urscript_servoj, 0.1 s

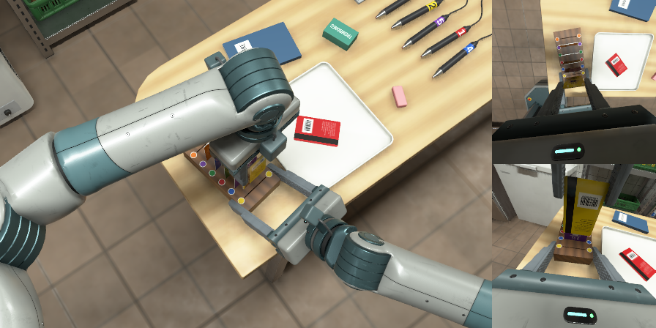R joints 60 17 -85 97 -153 38 -139, 661 166 25, 49 69 -53, 82 -58 0, 88. L joints 86 32 -81 91 86 -96 113, 662 170 152, 2 -1 -100, 81 -58 2, 53. Torso joints 737. Camera 369 138 936, 35 5 -94, 17 -99 0
servoj([1.0466, 0.3049, -1.4849, 1.6898, -2.6712, 0.6619, -2.4272]) # right
rq_move(80) # right
servoj([1.5043, 0.5616, -1.4092, 1.5897, 1.5054, -1.6751, 1.9684]) # left
rq_move(149) # left
set_torso([0.737])

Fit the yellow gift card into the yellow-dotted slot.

servoj([1.0480, 0.3045, -1.4859, 1.6893, -2.6688, 0.6636, -2.4274]) # right
rq_move(92) # right
servoj([1.4565, 0.5717, -1.4196, 1.6085, 1.4568, -1.6258, 1.9725]) # left
rq_move(161) # left
